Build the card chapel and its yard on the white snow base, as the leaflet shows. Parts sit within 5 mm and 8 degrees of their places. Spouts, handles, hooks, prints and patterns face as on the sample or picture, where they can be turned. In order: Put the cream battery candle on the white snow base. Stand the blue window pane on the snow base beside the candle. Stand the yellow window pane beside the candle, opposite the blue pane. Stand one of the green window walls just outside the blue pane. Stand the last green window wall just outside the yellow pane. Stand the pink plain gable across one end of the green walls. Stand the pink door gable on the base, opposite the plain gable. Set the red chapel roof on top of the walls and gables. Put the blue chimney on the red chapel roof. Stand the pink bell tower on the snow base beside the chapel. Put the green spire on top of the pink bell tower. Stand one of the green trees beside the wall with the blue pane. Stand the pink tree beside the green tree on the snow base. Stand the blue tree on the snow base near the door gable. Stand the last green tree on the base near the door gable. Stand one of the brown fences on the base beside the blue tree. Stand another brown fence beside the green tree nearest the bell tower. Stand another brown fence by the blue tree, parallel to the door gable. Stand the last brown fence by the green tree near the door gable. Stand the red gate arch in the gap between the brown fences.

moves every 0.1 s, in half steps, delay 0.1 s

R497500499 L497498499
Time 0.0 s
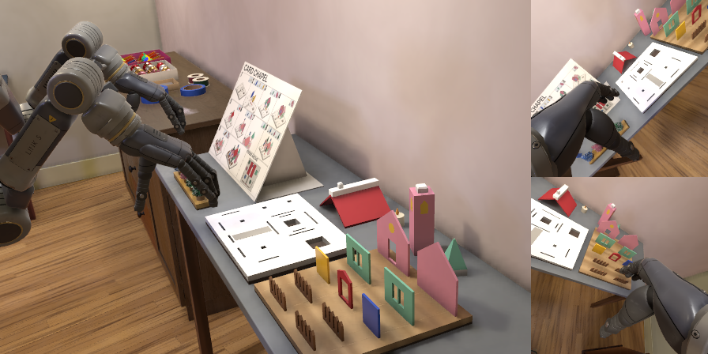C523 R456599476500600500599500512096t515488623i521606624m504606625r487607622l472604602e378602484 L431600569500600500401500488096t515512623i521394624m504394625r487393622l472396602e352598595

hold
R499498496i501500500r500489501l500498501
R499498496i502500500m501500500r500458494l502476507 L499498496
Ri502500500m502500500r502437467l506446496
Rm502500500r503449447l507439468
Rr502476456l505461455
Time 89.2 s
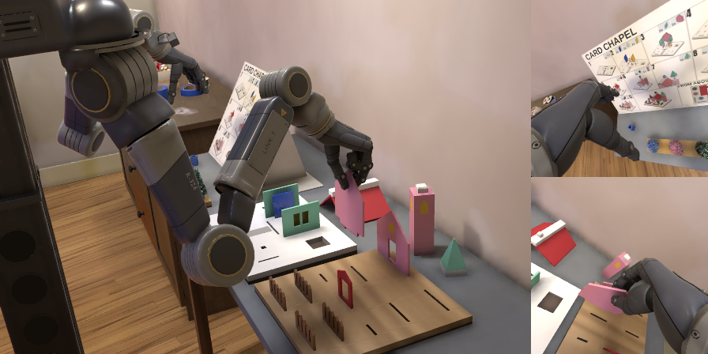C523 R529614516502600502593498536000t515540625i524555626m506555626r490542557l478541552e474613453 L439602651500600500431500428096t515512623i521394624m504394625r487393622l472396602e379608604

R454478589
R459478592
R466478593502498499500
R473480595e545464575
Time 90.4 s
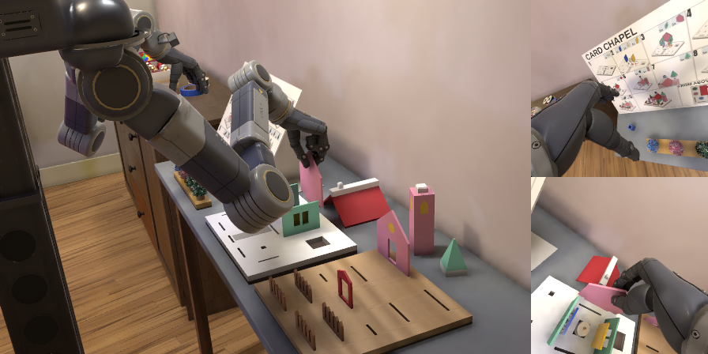C523 R514624564504600503593495536000t515540625i524555626m506555626r490542557l478541552e488605480 L439602651500600500431500428096t515512623i521394624m504394625r487393622l472396602e379608604

R499512498
R499502498
hold
hold
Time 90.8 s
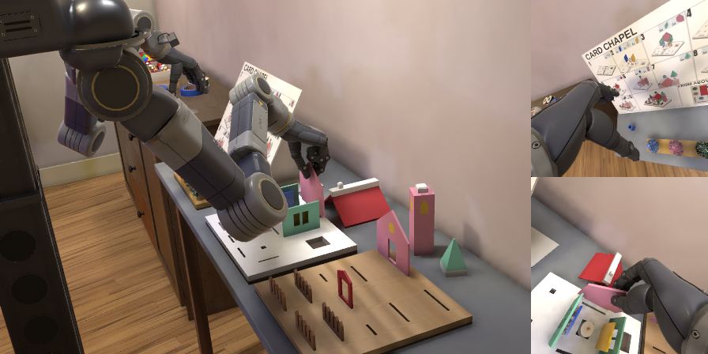C523 R514629564504600503593495536000t515539625i524554625m506554626r490542557l478541552e486607479 L439602651500600500431500428096t515512623i521394624m504394625r487393622l472396602e379608604

hold
hold
R501498496
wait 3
R494502496498502501500
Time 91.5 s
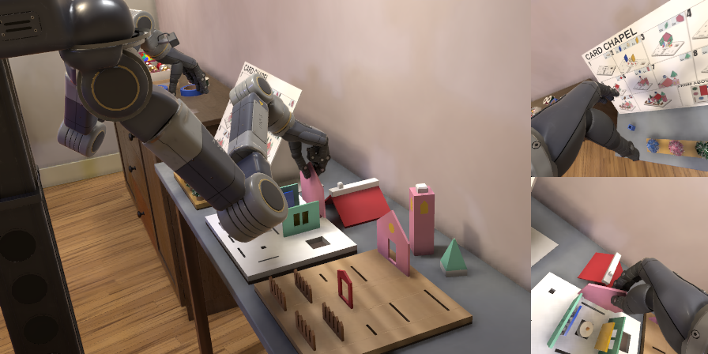C523 R514628564504600503593495536000t515539625i524554625m506554626r490542557l478541552e486607478 L439602651500600500431500428096t515512623i521394624m504394625r487393622l472396602e379608604

R492502495
R492502496496502501500
R494502496496504501500
R496502495
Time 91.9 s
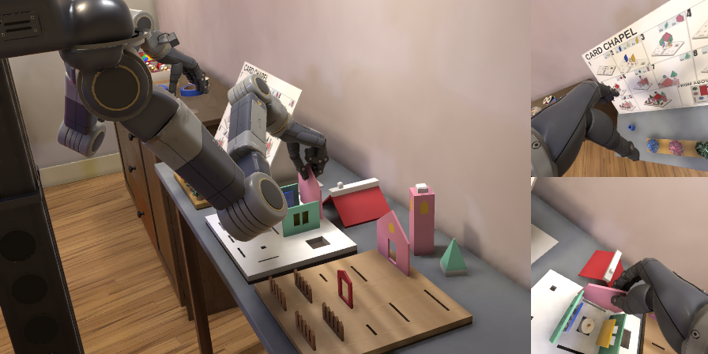C523 R513629563504600501594496535000t515539625i524554625m506554626r490542557l478541552e486607479 L439602651500600500431500428096t515512623i521394624m504394625r487393622l472396602e379608604

hold
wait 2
R499500498
R497502499
R497504499
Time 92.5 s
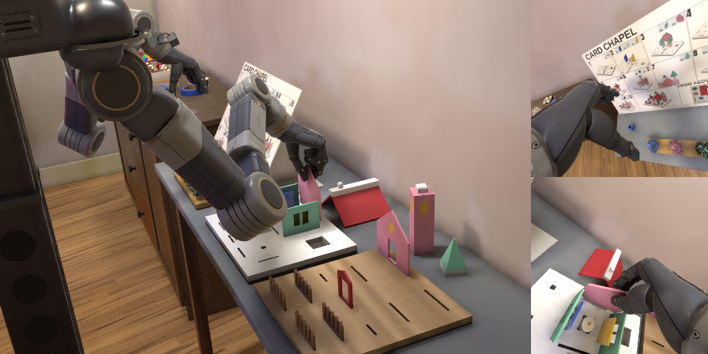C523 R513630563503600501594497534000t515539625i524554625m506554626r490542557l478541552e486607479 L439602651500600500431500428096t515512623i521394624m504394625r487393622l472396602e379608604

hold
R499502498
R499502498
R499502496
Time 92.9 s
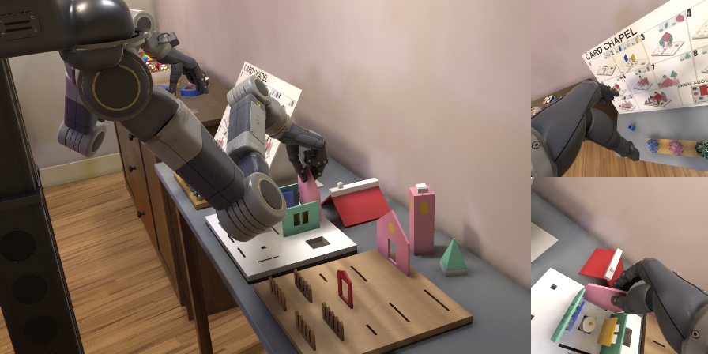C523 R513630563503600501594497534000t515539625i524554625m506554626r490542557l478541552e485607479 L439602651500600500431500428096t515512623i521394624m504394625r487393622l472396602e379608604

R499502496
R499502498
R499504498
R499506498
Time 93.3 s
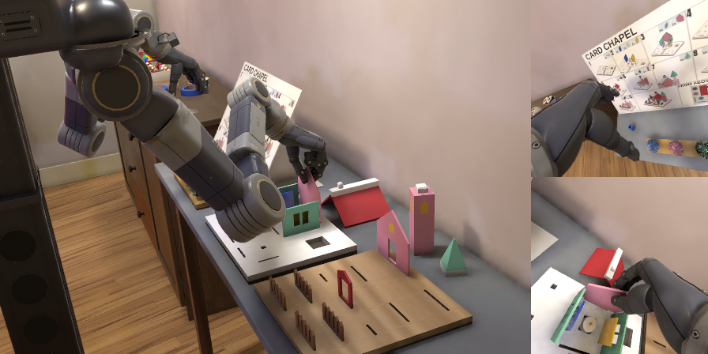C523 R513631563503600501594497534000t515539625i524554625m506554626r490542557l478541552e485608479 L439602651500600500431500428096t515512623i521394624m504394625r487393622l472396602e379608604

R499506496
R499504496
hold
hold
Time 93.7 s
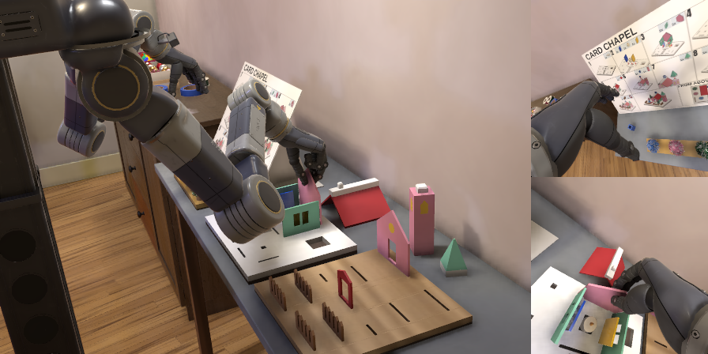C523 R513632563504600501594496534000t515539625i524554625m506554626r490542557l478541552e485608479 L439602651500600500431500428096t515512623i521394624m504394625r487393622l472396602e379608604

R499506498t502510497m500494498l500501499
R499508498m500494497r500501499
R497510499
R497512497m499495497r500501499
hold
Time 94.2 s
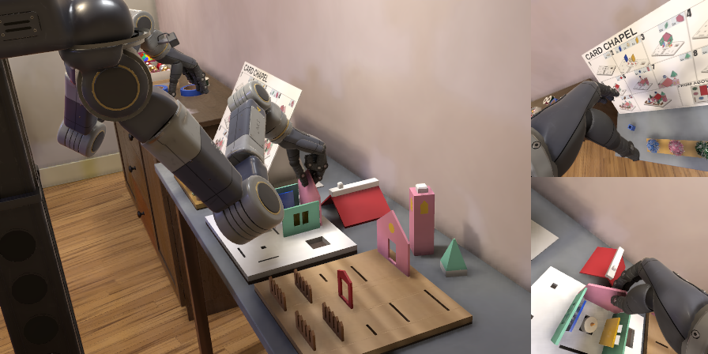C523 R513633563504600501594496534000t515539625i524554625m507554625r490543557l478542552e484608479 L439602651500600500431500428096t515512623i521394624m504394625r487393622l472396602e379608604

hold
hold
R499500498t501505498i499498499m500497499
R499498498t501500500i500499500m501500500
R499498498t500498500i500501500m500501500
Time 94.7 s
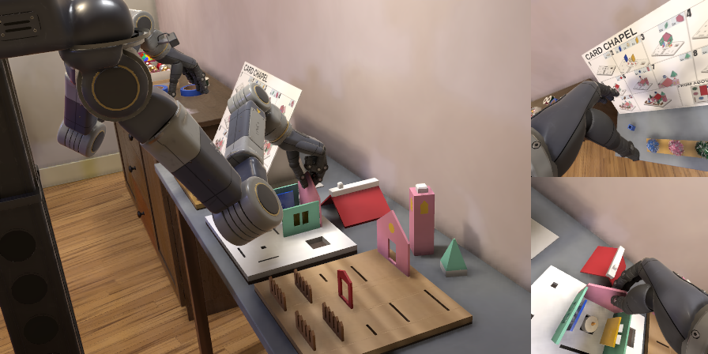C523 R513634563503600501594497534000t515539625i524554625m507554625r490543556l478542552e484609478 L439602651500600500431500428096t515512623i521394624m504394625r487393622l472396602e379608604

Rt500497500i500503500m500503500
R499496498t500497500i500504500m500504500
Rt500494500i500507500m500506500r500499502l500500501
R499496498i500505500r500500504l501498503
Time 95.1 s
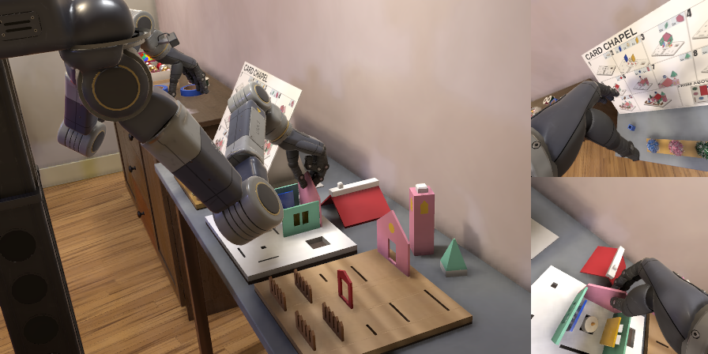C523 R513633563503600501594497534007t515535625i524557625m507558625r490543556l478542552e484608479 L439602651500600500431500428096t515512623i521394624m504394625r487393622l472396602e379608604

Rt500497499r500498506l500499503
Rt500500499r500499503l501498505
R499498496r500500502
R499496496r500500502l501499504
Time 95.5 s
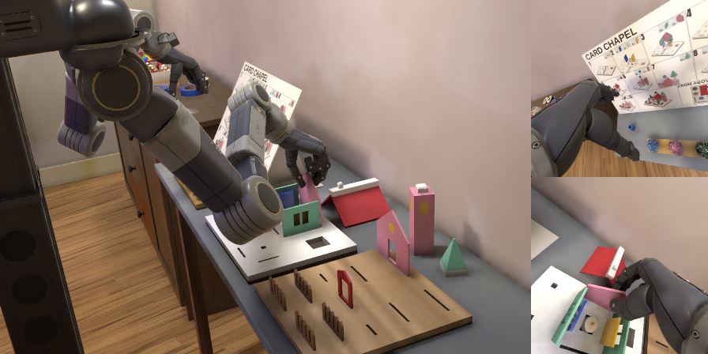C523 R513633563503600501594497534015t515532624i524561625m507562625r490541562l478540556e484608479 L439602651500600500431500428096t515512623i521394624m504394625r487393622l472396602e379608604

R499488496l500500502
R499474498r500500502l500500502
R499450498r500500502e522482513
R502434493t500498500i500501500m499501500e528476513
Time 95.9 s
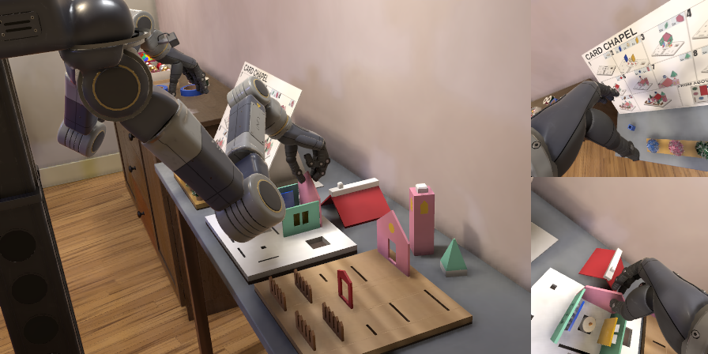C523 R513629563503600501594497534014t515532624i524561625m507562625r490541564l478539559e485608479 L439602651500600500431500428096t515512623i521394624m504394625r487393622l472396602e379608604

R518444468r500499501e520486491
R536466442t500499500e507500461
R550488422501498502500r500499501e493512441
R554504414e482518434
